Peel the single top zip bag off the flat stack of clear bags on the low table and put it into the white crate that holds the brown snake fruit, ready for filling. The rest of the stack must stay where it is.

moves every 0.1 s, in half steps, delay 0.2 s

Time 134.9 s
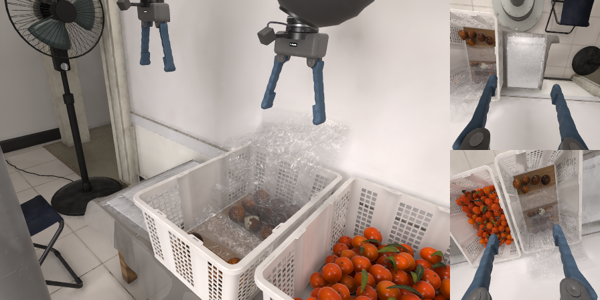C525 R534546401500600500432500573124e518485319 L446533467500600500431500573124e365479484

hold
R506498492 L500510500
R516494479 L502524501500500500491
R532486456 L502552501501500498500
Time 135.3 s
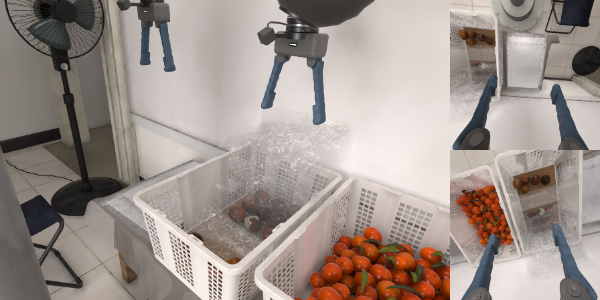C525 R535546401500600500432500573124e518485319 L446533467500600500431500573124e365479484

R548480435 L504578505504498497484
R558474420 L504604505508498493500
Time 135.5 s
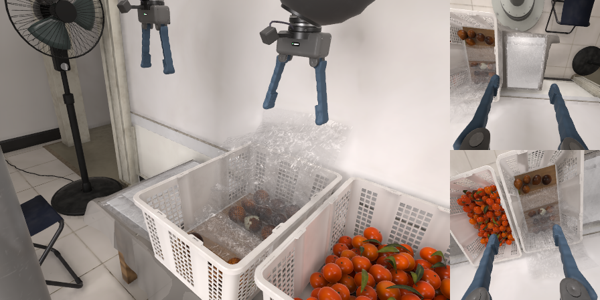C525 R537545398500600500431500573124e519484316 L447537467500600500431500573115e365481483

R564474412 L505618507511496488483e475586462
R565472410 L505626507515496485500
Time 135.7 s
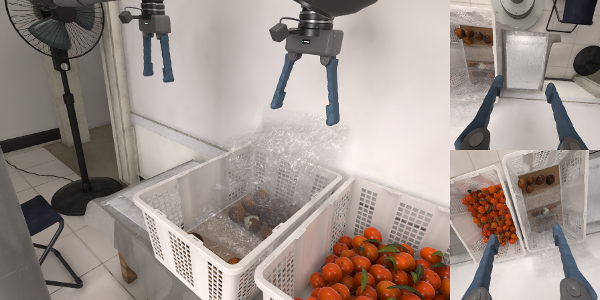C525 R542543391500600500432500573124e519482311 L447545467501600502431500572099e364487481

R566472408 L507628508516494483483
R565472410 L507630508518494482500
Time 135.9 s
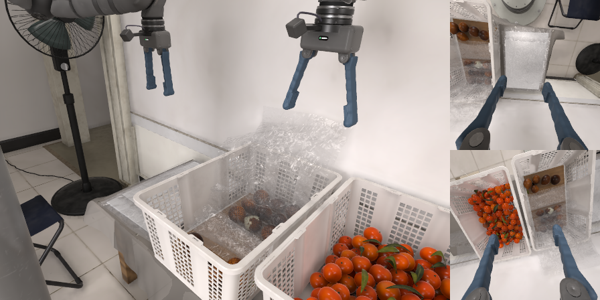C525 R549540382500600500431500573124e520479305 L448559468506600506430500571078e362494477

R565472410 L507630508519494481494
R557476421 L505628507519496481500
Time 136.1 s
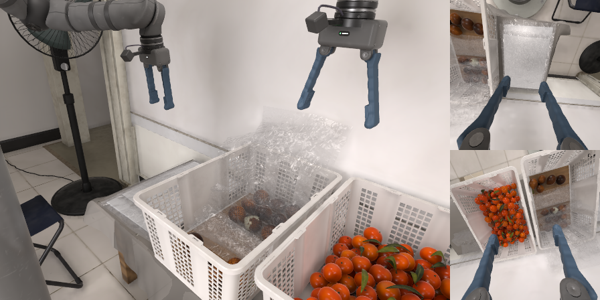C525 R553538376500600500432500573124e519476299 L448567469509599510429500570067e359501473

R546480438 L508628506519496481500
R528488460 L508628506519496481500
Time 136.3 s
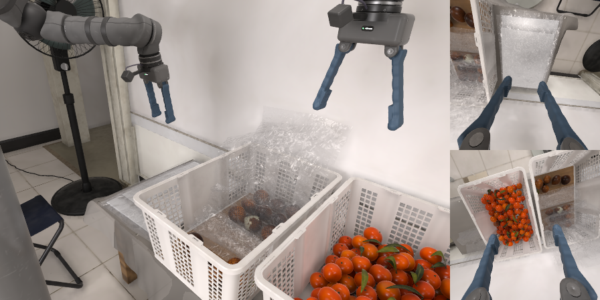C525 R559536368500600500432500573124e519473295 L449578469514598516428499569062e357507469

L506628505518494482500
L503628506517496484500
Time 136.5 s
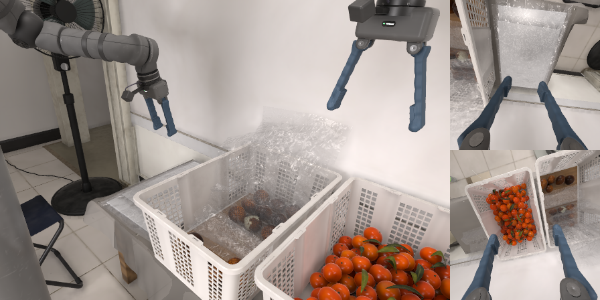C525 R562534364500600500431500573124e519472292 L449590470519596521427499568062e355512465

L504628505514496487500e509540453
L504630505510498489500e521534455
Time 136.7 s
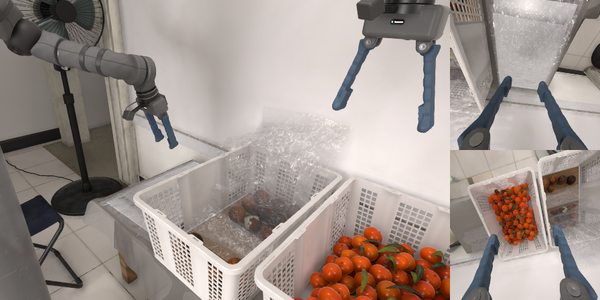C525 R562534363500600500432500573124e519471292 L450603471523593527425499566062e355516461

L504630502e536528453
L503628504e548526448
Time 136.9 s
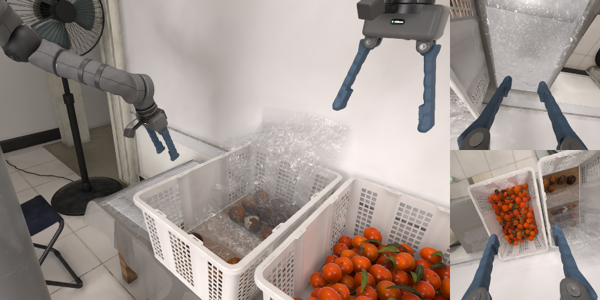C525 R562534363500600500432500573124e519471292 L450615471525592530425499566062e357519457

L501628503e560524441
L501618503501500498500e569520437
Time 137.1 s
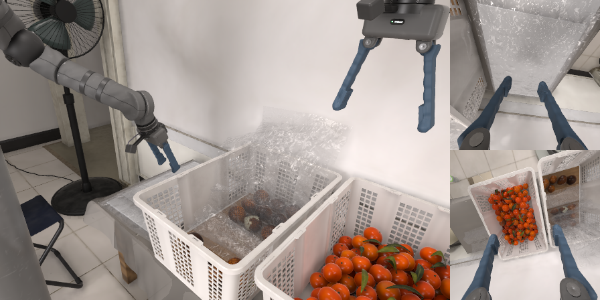C525 R562534363500600500432500573124e519471292 L450623471526592530425500566062e361522452

L500604500e575514435
L500578500
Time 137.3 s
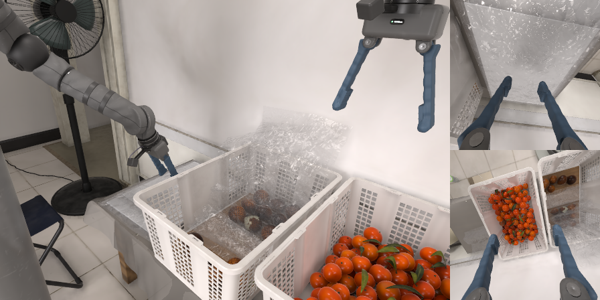C525 R562534363500600500432500573124e519471292 L450634471526592530425500566062e367524447

L502552501
L501532503
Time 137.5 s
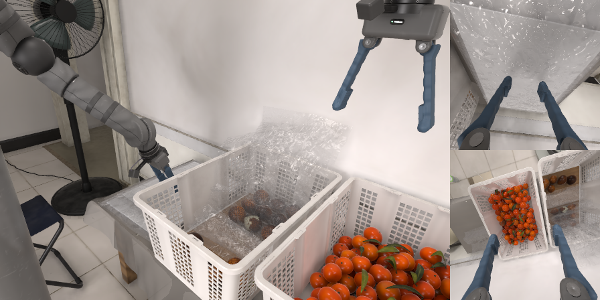C525 R562534363500600500432500573124e519471292 L450642471526592530425500566062e374524441

L499524502
L499516502
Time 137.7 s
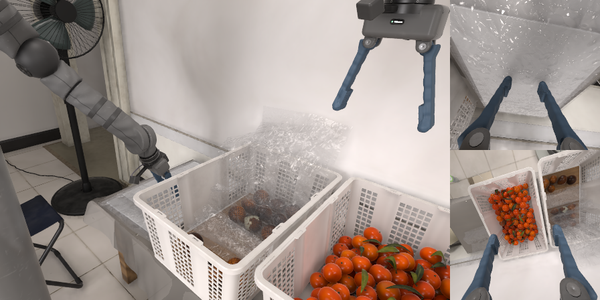C525 R562534363500600500432500573124e519471292 L450646471527591530425500566062e378525438

hold
hold
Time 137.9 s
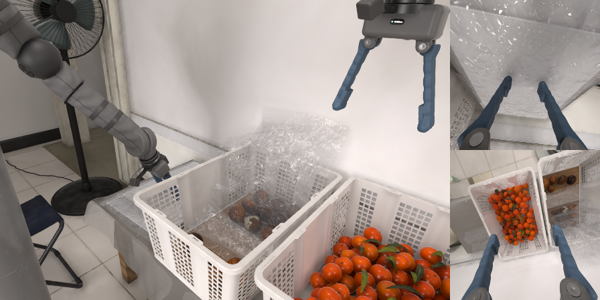C525 R562534363500600500432500573124e519471292 L451646471527591531425500566062e380524436

L496508498
hold
